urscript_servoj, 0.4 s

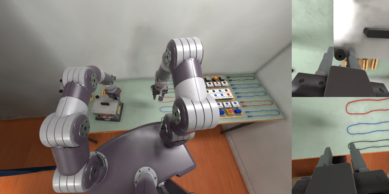R joints 15 -2 59 102 1 21 -1, 328 -260 205, 0 1 -100, -25 -97 -1, 44. L joints -23 43 30 75 0 31 167, 473 17 146, 1 0 -100, 58 82 0, 34. Torso joints 830. Base. Camera 4 -27 889, 45 -19 -87, -39 -92 0
servoj([0.2619, -0.0355, 1.0312, 1.7779, 0.0161, 0.3724, -0.0201]) # right
rq_move(136) # right
servoj([-0.3938, 0.7557, 0.5235, 1.3052, 0.0012, 0.5480, 2.9163]) # left
rq_move(162) # left
set_torso([0.830])
set_base([0.000, 0.000, 0.0000])

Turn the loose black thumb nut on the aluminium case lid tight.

servoj([0.2624, -0.0355, 1.0312, 1.7779, 0.0165, 0.3723, -0.0210]) # right
servoj([-0.3942, 0.7582, 0.5219, 1.3022, 0.0034, 0.5523, 2.5858]) # left
rq_move(203) # left
set_base([0.000, 0.000, -0.0001])
